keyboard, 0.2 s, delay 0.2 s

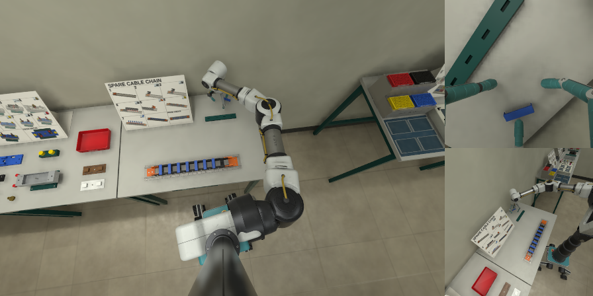R -9 1059 730, 6 100 6, -28 -4 96, 80, tips 0 -46 199, 41 24 199, -40 23 199. Base. Camera 1094, 0 93 36, 100 0 0

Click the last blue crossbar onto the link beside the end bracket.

> a1 f4 x1
